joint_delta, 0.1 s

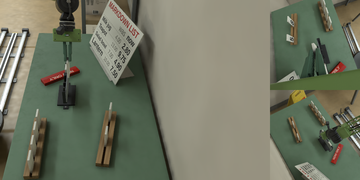R joints -11 29 103 -45 46 -78, 858 29 214, 27 -46 -85, -87 -49 0, 7. Torso joints 579. Base. Camera 1453 -787 937, -25 72 -65, 91 40 9

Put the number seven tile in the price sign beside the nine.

R491491533490486519493 B500500500
